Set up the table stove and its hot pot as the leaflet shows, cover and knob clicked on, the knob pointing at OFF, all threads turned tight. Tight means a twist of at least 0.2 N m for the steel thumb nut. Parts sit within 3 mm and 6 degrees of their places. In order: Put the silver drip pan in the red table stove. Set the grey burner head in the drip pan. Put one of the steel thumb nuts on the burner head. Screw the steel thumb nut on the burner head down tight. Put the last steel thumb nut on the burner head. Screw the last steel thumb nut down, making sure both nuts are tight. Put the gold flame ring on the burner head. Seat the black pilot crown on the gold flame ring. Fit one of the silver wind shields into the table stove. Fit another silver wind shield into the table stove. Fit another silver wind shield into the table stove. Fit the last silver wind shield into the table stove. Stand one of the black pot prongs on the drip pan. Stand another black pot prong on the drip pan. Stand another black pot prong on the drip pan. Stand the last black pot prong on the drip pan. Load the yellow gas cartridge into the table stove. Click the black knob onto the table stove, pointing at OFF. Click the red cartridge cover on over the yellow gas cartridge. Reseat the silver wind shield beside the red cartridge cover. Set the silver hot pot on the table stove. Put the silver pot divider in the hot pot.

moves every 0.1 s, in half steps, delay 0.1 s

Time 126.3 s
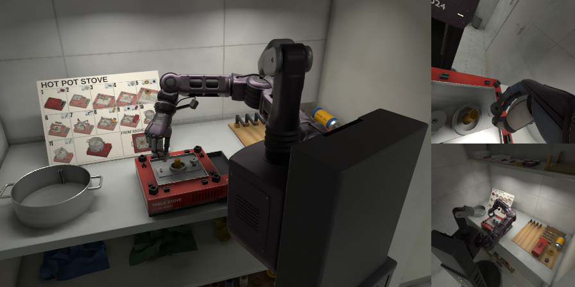C529 R465638476501600500469500405019t513523604i520556606m505552605r492534551l482533547e535595497

R490510488502490500500t501502499m500501500r500500501l501500501e483500491
Rt501502500
R498500498t501505499i500496499m500500499
hold
Rm500499500r500500499l500500499
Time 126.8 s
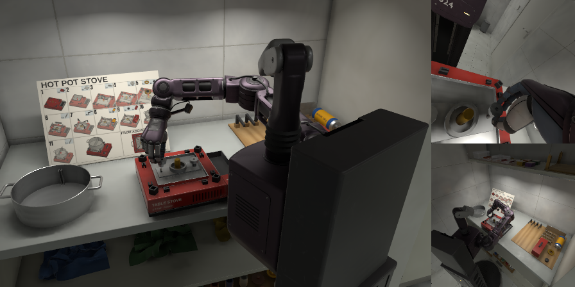C529 R464639475500600501474501404019t513523604i520556605m505553604r492534552l482533547e532596496

Ri499495499
Rt501506499r500500498l500501499
Rl500501499
Rt501505499
Ri499496499
hold
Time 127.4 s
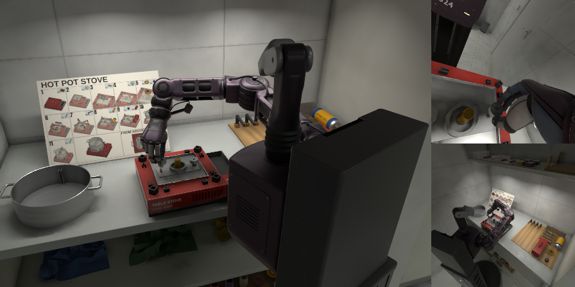C529 R464639475500600501474501404018t513523604i520556605m505552605r492534550l482534546e532596496

hold
R498500498499500496500
R496502497497500490500t501503499r500500501
R492504497498498486500l500500501e471482480
R492504499498500486500e468458471
